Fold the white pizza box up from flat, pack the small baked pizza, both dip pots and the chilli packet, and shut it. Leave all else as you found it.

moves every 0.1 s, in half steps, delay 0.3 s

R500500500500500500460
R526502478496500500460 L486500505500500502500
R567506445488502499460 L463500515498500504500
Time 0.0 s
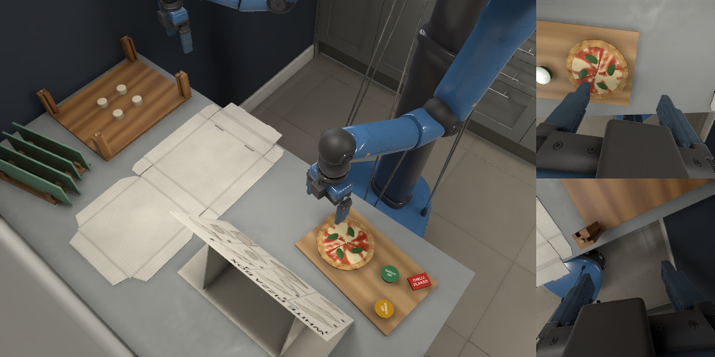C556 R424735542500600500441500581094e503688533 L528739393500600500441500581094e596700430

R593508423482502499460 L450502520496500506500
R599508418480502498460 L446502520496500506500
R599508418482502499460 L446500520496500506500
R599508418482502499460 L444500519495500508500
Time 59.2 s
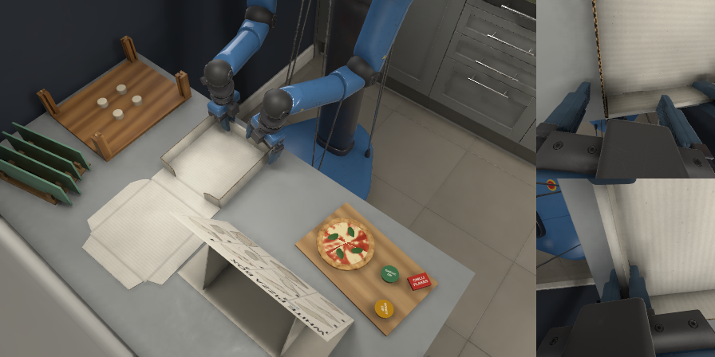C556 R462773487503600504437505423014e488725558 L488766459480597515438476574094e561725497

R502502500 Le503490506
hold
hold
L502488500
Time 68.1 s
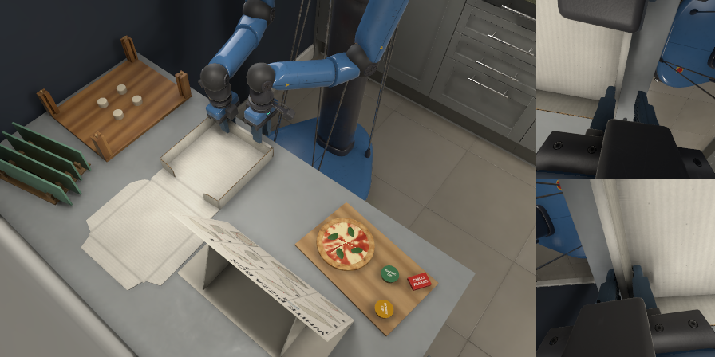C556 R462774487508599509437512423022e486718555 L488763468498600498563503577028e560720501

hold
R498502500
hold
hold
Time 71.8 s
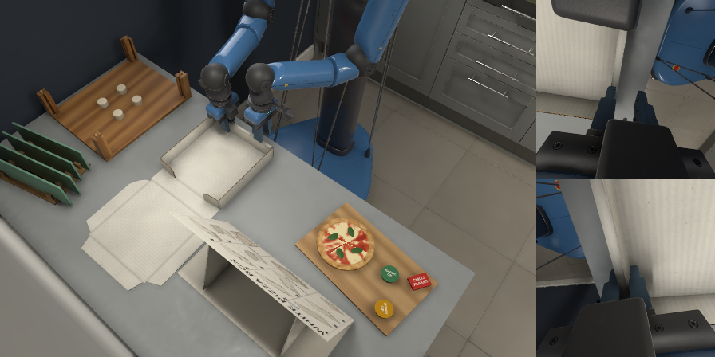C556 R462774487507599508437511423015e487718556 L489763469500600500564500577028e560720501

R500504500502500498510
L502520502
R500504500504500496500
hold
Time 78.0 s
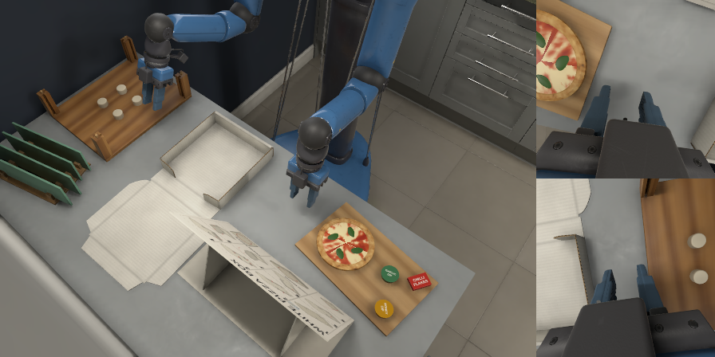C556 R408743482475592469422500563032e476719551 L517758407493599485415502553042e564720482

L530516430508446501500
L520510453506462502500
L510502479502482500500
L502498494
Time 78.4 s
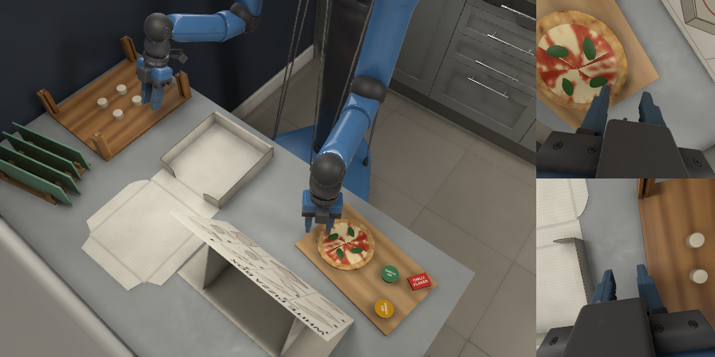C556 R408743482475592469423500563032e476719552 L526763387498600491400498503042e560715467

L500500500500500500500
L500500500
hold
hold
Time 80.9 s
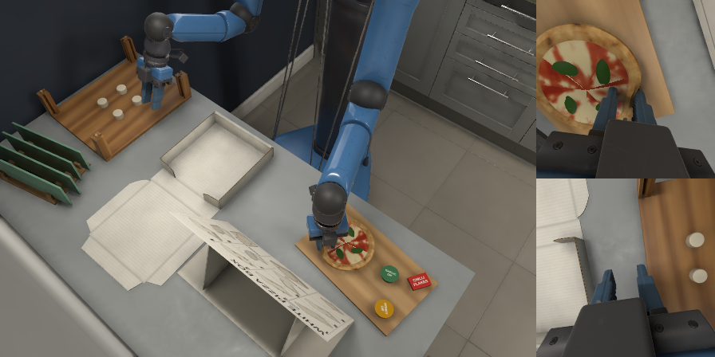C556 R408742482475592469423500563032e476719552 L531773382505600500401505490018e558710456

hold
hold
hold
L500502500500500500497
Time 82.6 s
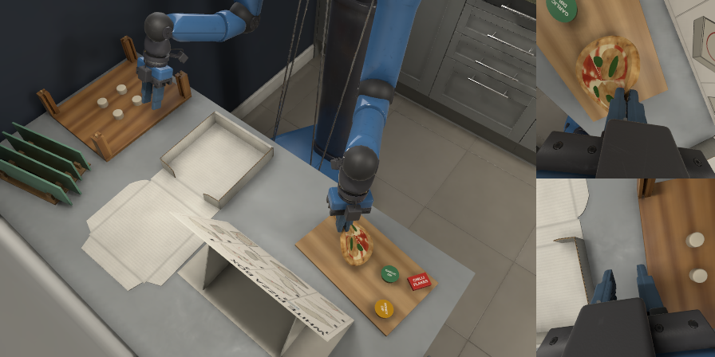C556 R408742482475592469423500563032e476719552 L539748383493599486401492490006e565715464

L473452532487500511500
L450472548494500505500
L433488563498500502500
L424496568498500502500
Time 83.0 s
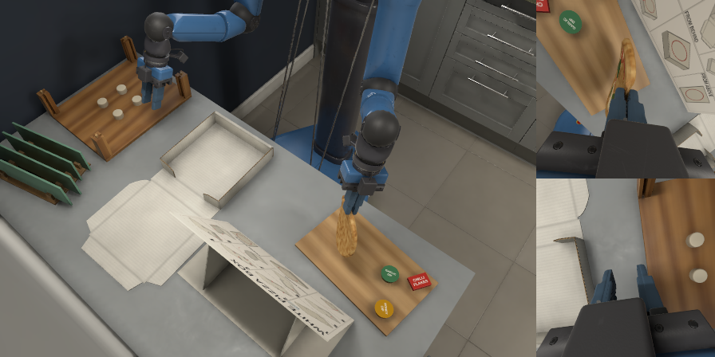C556 R408742482475592469423500563032e476719552 L541730386482594471403479493006e567717469

L420500570
L420502572
L422500572500500502500
L422500572
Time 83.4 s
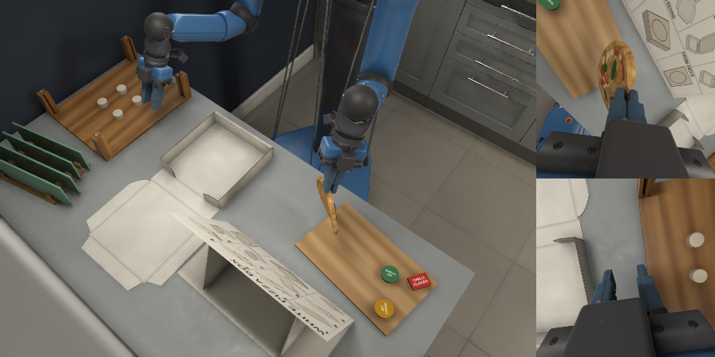C556 R408742482475592469423500563032e476719552 L527726398479592468403476493006e565719477

L420500570498502502500
L420500570498502502497
L422500572500500502500
L422500572
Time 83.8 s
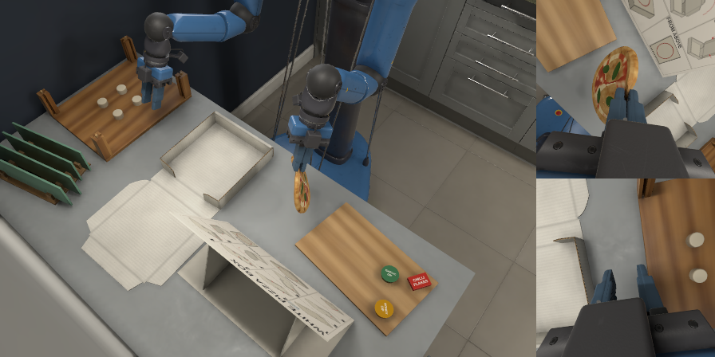C556 R408742482475592469423500563032e476719552 L509727414479592467403475493006e563720484

L422500572500500502509
L422498570500502502497
L422502568500502502500
L426506566
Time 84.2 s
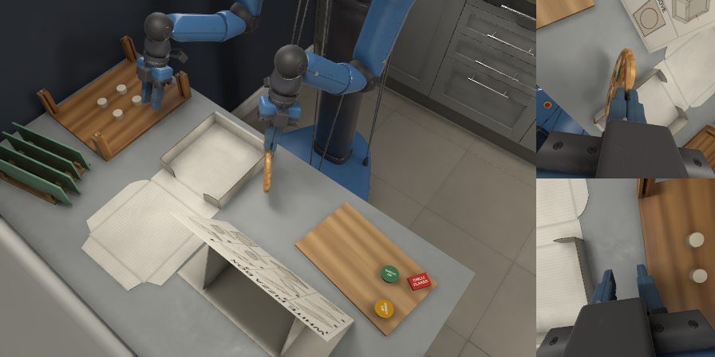C556 R408742482475592469423500563032e476719552 L492727430478591466404474494004e559720487

L437518555502500500500
L455538536504500498509
L470556518508500495500
L480566504511500493500
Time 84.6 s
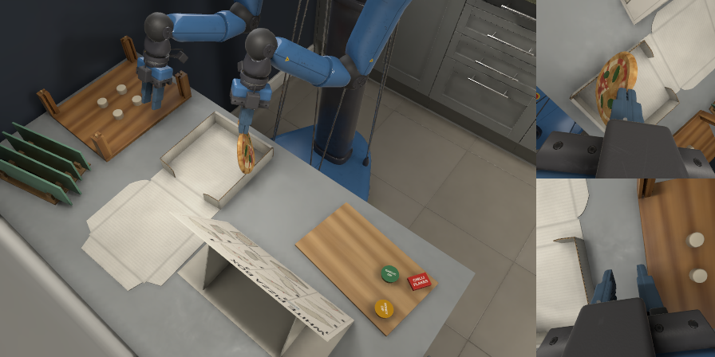C556 R408742482475592469423500563032e476719552 L475728445477591465404474494001e551718489

L472566496511500493490
L456556494513500491500
L444548495513502491500
L436544495511502493500
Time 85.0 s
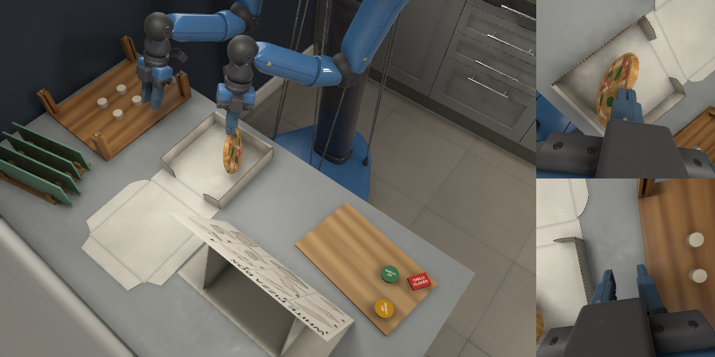C556 R408742482475592469423500563032e476719552 L467739450481593470403478493001e547717489

L436544495509500493500
L438544493509500493500
L442548493508500495500
L444552495510500495500
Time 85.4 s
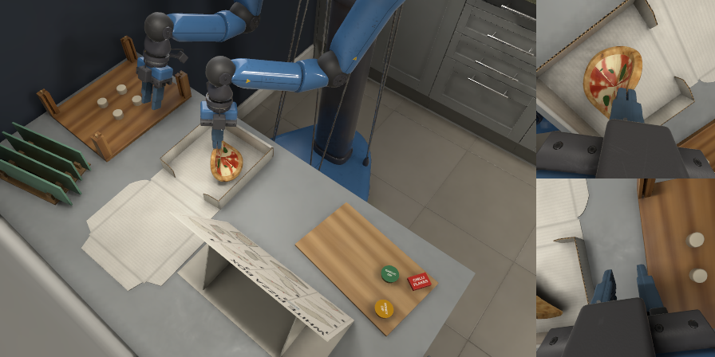C556 R408742482475592469423500563032e476719552 L455751449488597478401485491001e537713485

L452554496510500495500
L462552495508500495500
L476538496504502496500
L490516499
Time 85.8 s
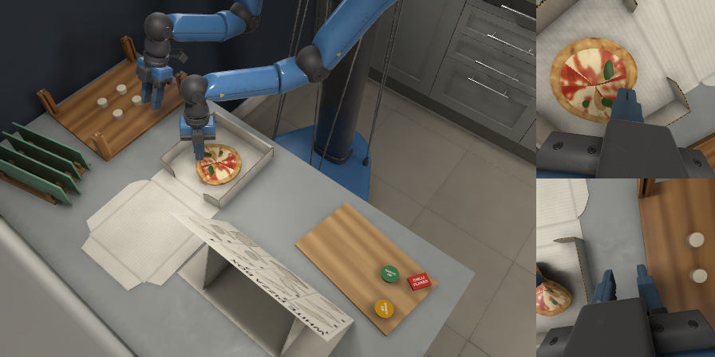C556 R408742482475592469423500563032e476719552 L442762448494599485401492490001e522703481

hold
hold
hold
hold
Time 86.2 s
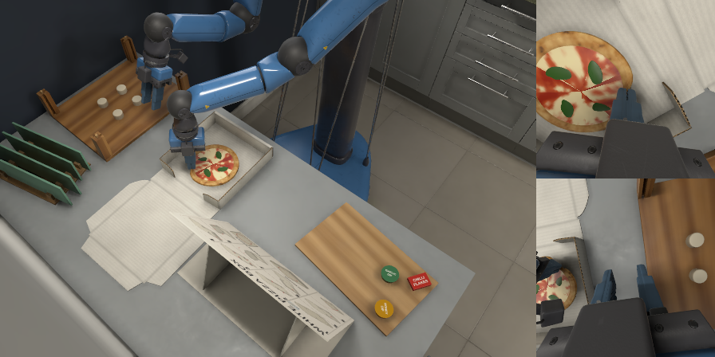C556 R408742482475592469423500563032e476719552 L436771447497599489401496490001e513695477

L494498500500500500529
L492496499
L492496499
L492492499500500502540
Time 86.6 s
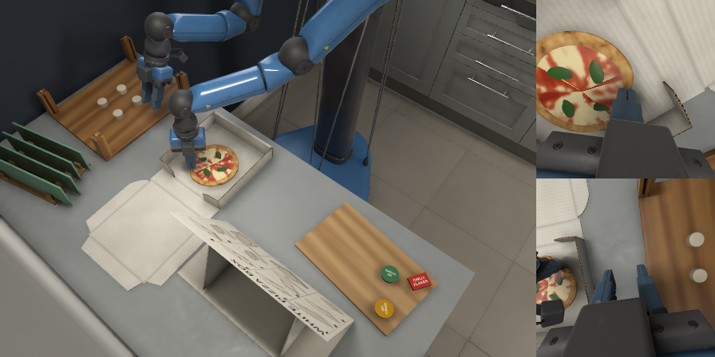C556 R408742482475592469423500563032e476719552 L437771447496599489401495491001e513695478

L497470494494500505540
L505446488485500511540
L517438483483502513537
L557458463489510507500
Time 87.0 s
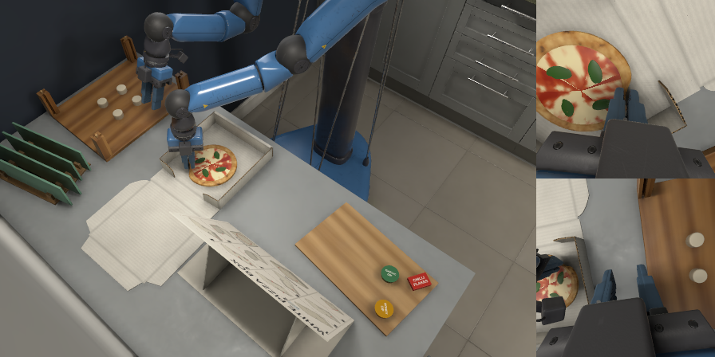C556 R408742482475592469423500563032e476719552 L435770447496599489401495491015e511693477

L595484438496516500500
L614500427498520498500
L621502426498522496500
L621502426499522494500
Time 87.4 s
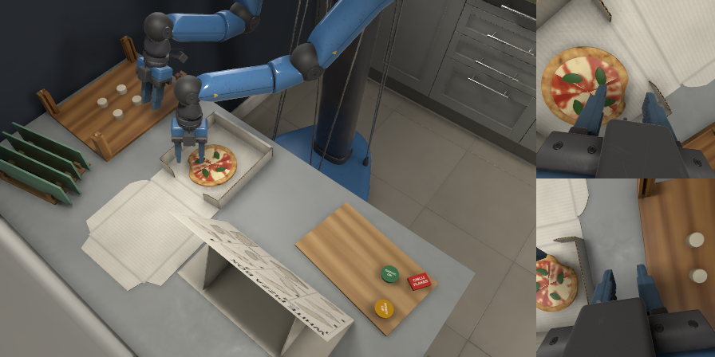C556 R408742482475592469423500563032e476719552 L440759442488597480401487495059e523704480

L619502426500520494500
L620502428500520494500
L618500428499522494500
L618500428499522494500
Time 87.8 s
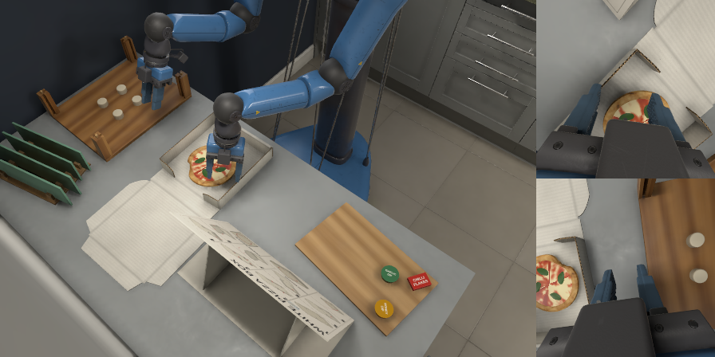C556 R408742482475592469423500563032e476719552 L465758426487597481401489511066e541713478

L619500426498520496500
L619500426498520496500
L618502428499520494500
L618500428500520494500
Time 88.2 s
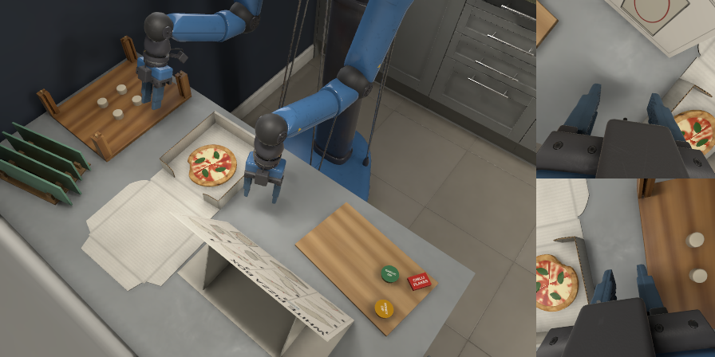C556 R408742482475592469423500563032e476719552 L491758410487598483404492527066e553717476

L618500428500520494500
L616500427499522494500
L616500427499522494500
L617500425498520496500
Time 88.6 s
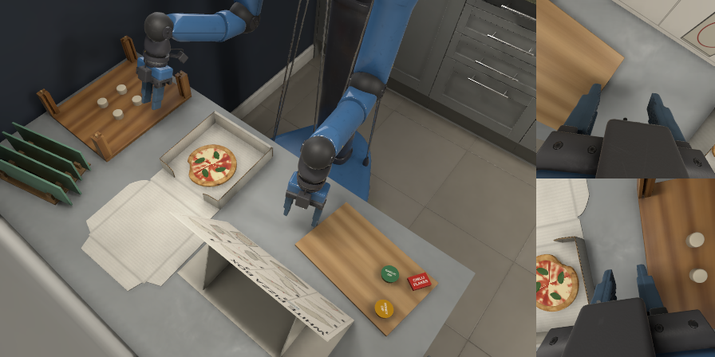C556 R408742482475592469423500563032e476719552 L517759394487598485409495542066e561717472

L616502427498518496500
L614512429498516496500
L606524435498512496500
L580526450
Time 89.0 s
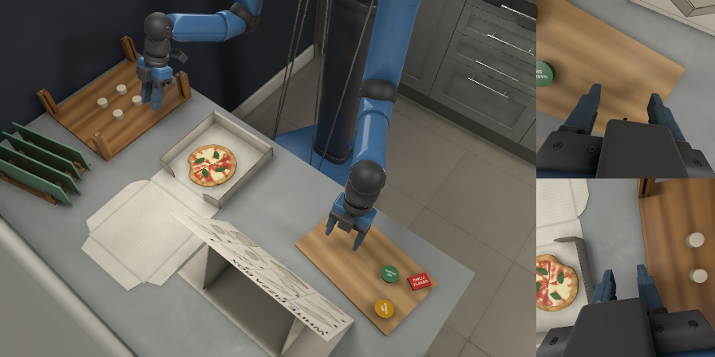C556 R408742482475592469423500563032e476719552 L540759380488598486416497554066e567714463

L553524466
L526514482
hold
L500498500
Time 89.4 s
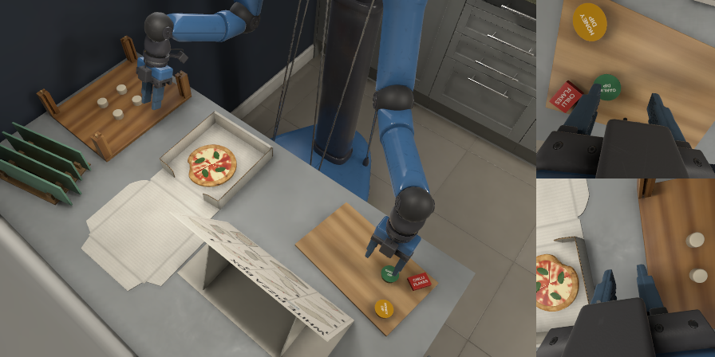C556 R408742482475592469423500563032e476719552 L563762365488598487423499563066e573709452

hold
hold
hold
hold
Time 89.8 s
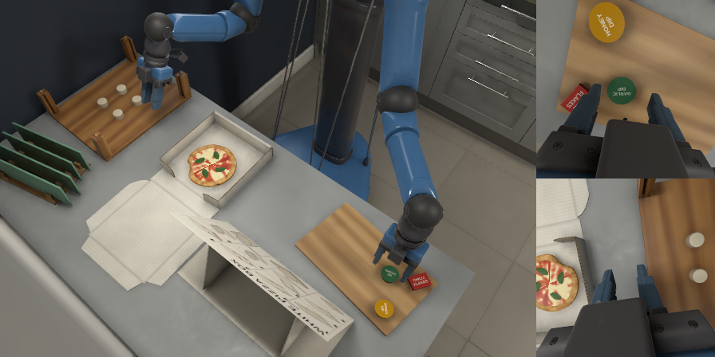C556 R408742482475592469423500563032e476719552 L568765362489598487422500563066e575708450

L504518498
L506534497
L506536497
L502528498
